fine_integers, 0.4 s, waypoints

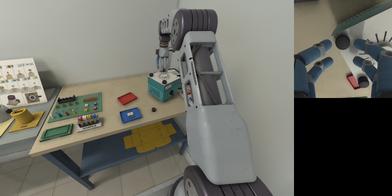R 1001 -191 176, 0 0 -100, -100 7 0, 38, tips 19 -27 147, 18 27 147, -18 27 147, -18 -28 146. Base. Head -19 39. Camera 321 162 503, 74 -26 -63, -33 -94 0
100111,-19063,17571,-21434,22958,40,3776,1860,-2670,14661,1842,2705,14653,-1842,2691,14671,-1842,-2766,14635,0,0,0,-3342,6768

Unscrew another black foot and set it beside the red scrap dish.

100112,-19063,16872,-21436,22951,29,3341,1860,-2478,14661,1842,2489,14635,-1842,2484,14655,-1842,-2537,14633,-1,3,0,-3347,6766
